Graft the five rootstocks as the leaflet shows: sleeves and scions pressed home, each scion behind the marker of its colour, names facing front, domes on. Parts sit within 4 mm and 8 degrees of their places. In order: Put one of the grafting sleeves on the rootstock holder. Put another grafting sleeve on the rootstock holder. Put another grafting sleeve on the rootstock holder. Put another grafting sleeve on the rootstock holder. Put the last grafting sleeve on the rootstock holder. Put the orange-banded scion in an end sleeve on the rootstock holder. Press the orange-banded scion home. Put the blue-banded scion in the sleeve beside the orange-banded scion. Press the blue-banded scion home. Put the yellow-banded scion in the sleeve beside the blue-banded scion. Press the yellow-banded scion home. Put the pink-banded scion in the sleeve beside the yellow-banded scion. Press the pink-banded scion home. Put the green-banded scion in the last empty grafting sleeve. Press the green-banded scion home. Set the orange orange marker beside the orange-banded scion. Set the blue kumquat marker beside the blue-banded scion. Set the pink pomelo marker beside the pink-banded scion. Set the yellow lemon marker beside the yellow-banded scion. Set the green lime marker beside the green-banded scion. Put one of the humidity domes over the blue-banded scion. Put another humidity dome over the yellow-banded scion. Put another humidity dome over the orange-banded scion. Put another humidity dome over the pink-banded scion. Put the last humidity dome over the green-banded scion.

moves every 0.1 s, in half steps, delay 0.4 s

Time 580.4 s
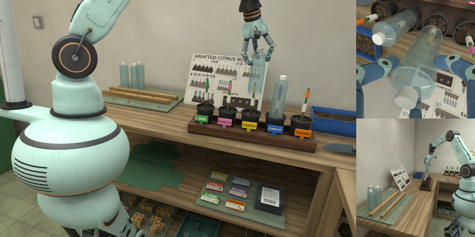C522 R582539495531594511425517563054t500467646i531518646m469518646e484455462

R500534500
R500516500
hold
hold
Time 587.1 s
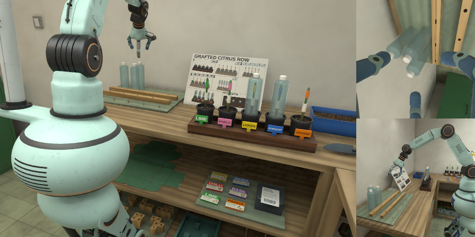C522 R447546606489585551418522446077t500454646i540523646m460523646e441456498

R447540555508490499500
R461540545507492498500
R474536533506494500500
R485530521504496501500
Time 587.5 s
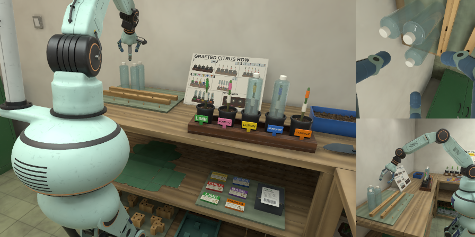C522 R431553622485582555426527439077t500454646i540523646m460523646e436467510

R492522512503498500500
hold
hold
hold
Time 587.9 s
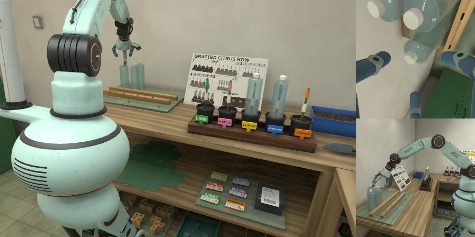C522 R422562630482580557430530436077t500454646i540523646m460523646e433476516

hold
R499510507m501500500
R498522514t500504500i495497500m505497500
R499536520t500501500i500500501m501500500
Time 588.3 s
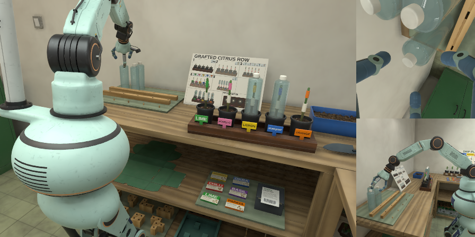C522 R422563631482580557430531435077t500454646i540523646m460523646e433477517

R498544524t500504500i495497500m505498500
R497546521t500499500i501501500m499501500
R496544517
R497538513i502501500
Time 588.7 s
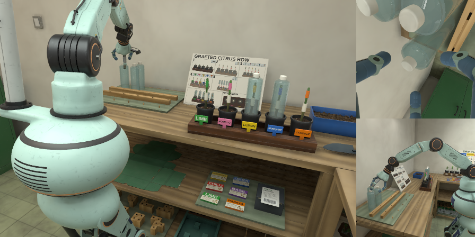C522 R421568634482580557430530435072t500456646i538522646m462522646e433481519

R498530509
R499522504
R500514503
hold
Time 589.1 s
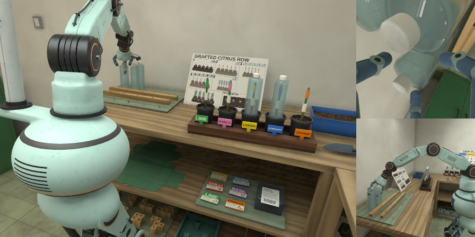C522 R421577638482580557430530435073t500455646i538522646m462522646e433490524

R500504500
hold
R500500500t500505500i496498500m504497500
hold
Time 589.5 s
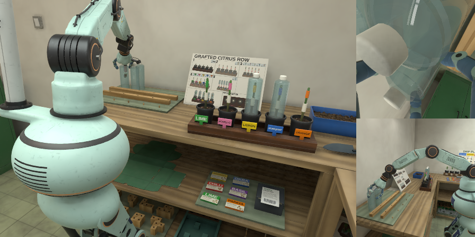C522 R421581639482580557430530435073t500455646i539522646m462522646e432493525

Rt500505500i496498500
Rt500505500i496498500m504498500
Rt500505500i496497500m504498500
Rt500505500i496497500m504498500
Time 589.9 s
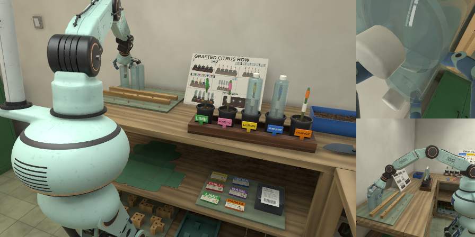C522 R421581639482580557430531435068t500458646i537521646m464521646e432493525

Rt500501500i498499500m502499500
Rt500504499i494497499m506496499
Rt500508498i490494497m510494497
Rt500509498i489493497m511493497
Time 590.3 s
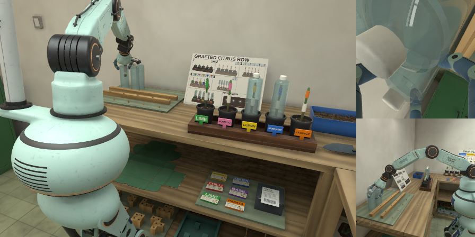C522 R421581639482580557430531435061t500462647i534520647m467519647e432493525

R500498500
R499492502
R499484502i492495498
R500474500i494496498m509492497
R501472498
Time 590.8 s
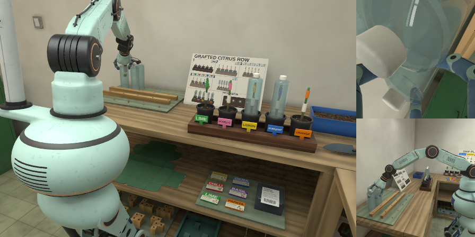C522 R421580639482580557430531435057t500463647i531518646m468519646e432492525

R500474500
R500480500t500509497i496498499m508491497
hold
hold
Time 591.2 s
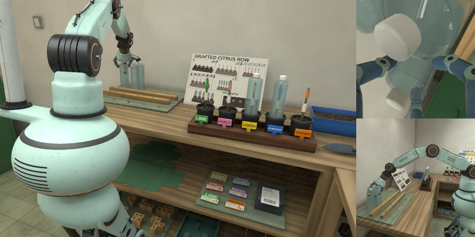C522 R421576639482580557430531435055t500463647i529517645m469519646e432490524

Ri496497499m508490497
hold
R500490497
R498472493499502502500
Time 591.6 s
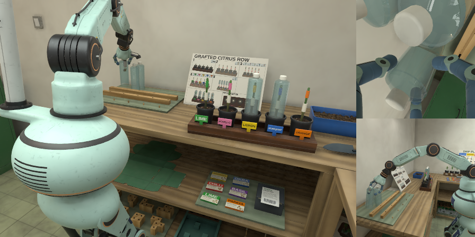C522 R421573639482580557430531435055t500463646i529517645m469519646e432489523

R497452476497504503500
R495438454496506502500t500508498i497497499m507489497
R502428428495510503500
R516422405493512505500
R535426393492514506500
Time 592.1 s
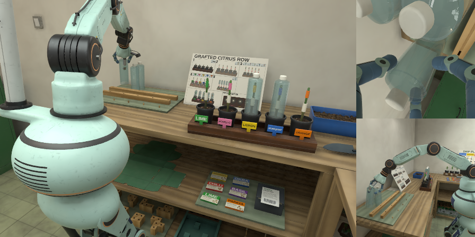C522 R420568637482580557429529436055t500463646i528517645m468518646e432484521

R554434388490516505500i498498500
R574444392490518505500
R589454397488520505500
R601462405488520505500
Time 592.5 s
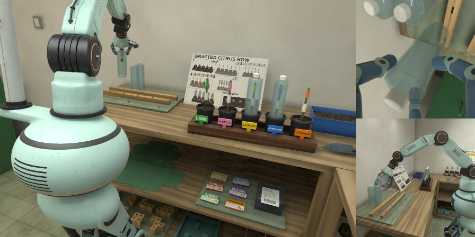C522 R424552617484582556422525442055t500462646i528517645m468517646e434462505

R608468411488522505500
R614474416488524505500i499497499m508490497
R617476419489524504500
R622478420489524504500
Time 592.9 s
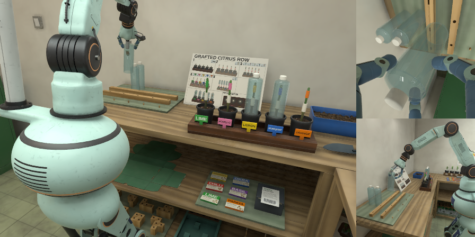C522 R443541595489585552414518453055t500462646i528517646m468517646e439448486

R625478423490526502500
R625480426489528501500
R624480427489528501500i500498500m509491497
R625480428490530499500
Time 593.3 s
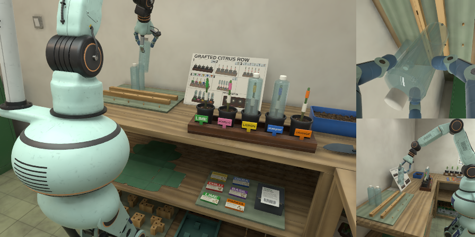C522 R468536577494588547406511468056t500462646i529516646m468517646e444442475

R626480427491530498500
R626478427491530498500
R626478427491530498500
R625476428493530496500
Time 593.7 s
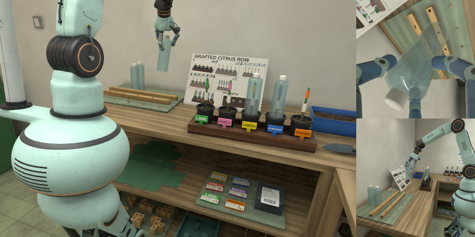C522 R495531561502591542401508487056t500462646i529516646m468518646e449441469

R624472427494530495500
R623470424495530493500
R619468423495530493500
R619464423498530493500
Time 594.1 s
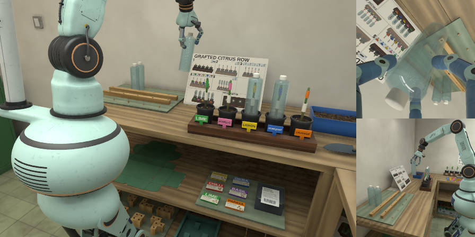C522 R522526546512593535401509509056t500462646i529516646m468518646e455442467

R618464422498530493500
R617462419497530492500
R615464419498526490500
R615466419501526490500
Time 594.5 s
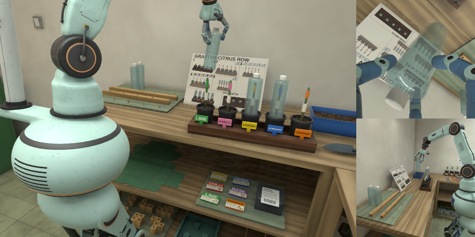C522 R548519530522593530405513530056t500462646i529516646m468518646e463444465

R616470418501526490500
R615480419501524490500
R617492419501522490500
R620504422501522490500
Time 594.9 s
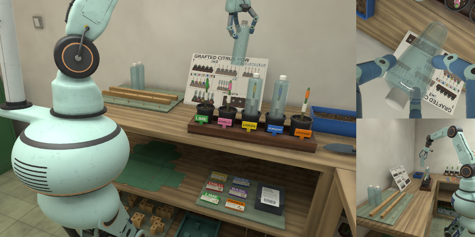C522 R574511512533592523415518549056t500462646i529516646m468518646e474448463

R621518424502520489500
R611532432504518490500
R597542443502514491500
R578550456501510493500
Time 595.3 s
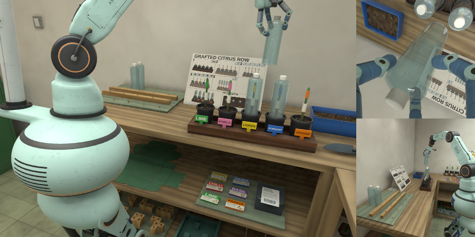C522 R600509495542589517425523562056t500462646i529516646m468518646e491459460

R553550472501508493500
R530552486
R514556496
R506564500500502500500
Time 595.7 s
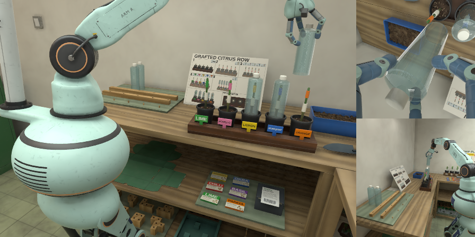C522 R621517482548587514433525570056t500462646i529516646m468518646e507477456

R504566501
R504566501500500503500
R504568501
R504568501499498502500
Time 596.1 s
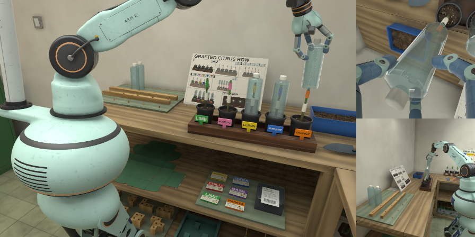C522 R625530480550586513436526572056t500462646i529516646m468518646e509481456

R502568501499498502500i499500500m509490496
R502552501499500502500
R500522500
Ri499499500m507491497
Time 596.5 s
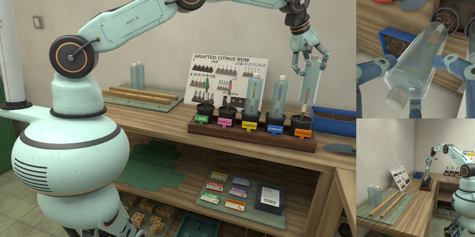C522 R626545480548587513435525572056t500462646i529516646m468518646e511484456

hold
R500500500
R502510501t500510498m508490497
R502524501500500503500
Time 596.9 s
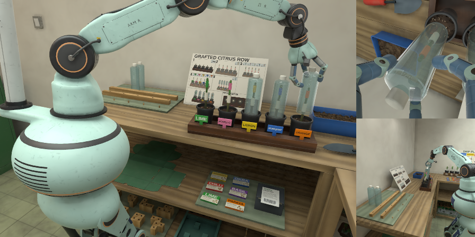C522 R627551481548587513435525571056t500462646i529516646m469518646e512486457

R500526500
R501512498t499509498
hold
hold
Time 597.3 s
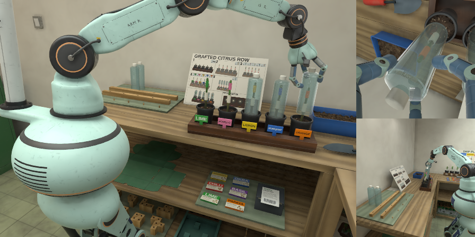C522 R627554481547588513434525571056t500463646i529516646m468518646e513488457

hold
R500502500
R497508500
R497510500
R497510500
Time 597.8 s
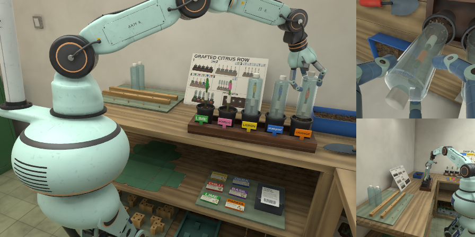C522 R627555480546588513434524571056t500463646i529517646m468518646e513488457

R498512499
R500512500
R500512500
R500512500
